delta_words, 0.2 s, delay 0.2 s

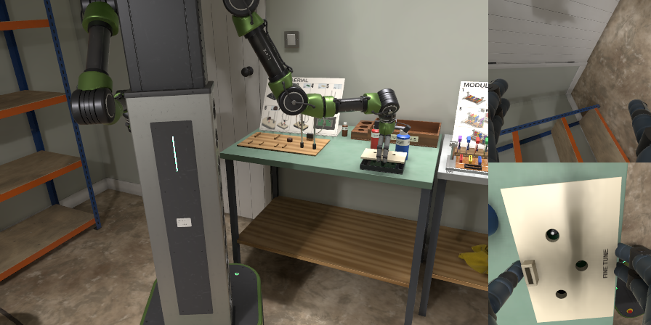R 522 568 1417, -1 100 -1, -45 -1 -89, 93, tips 0 -56 145, 12 54 147, -12 54 147. L -451 465 1575, 1 50 87, 0 87 -50, 126, tips 0 75 145, 12 -74 147, -12 -74 147. Base. Camera 1367, -2 37 93, 100 6 0

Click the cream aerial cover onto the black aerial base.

R right 1 down 8 away 1 close 15t500546492i500462496m500461495 L right 0t500500500i500500500m500500500 B500500500
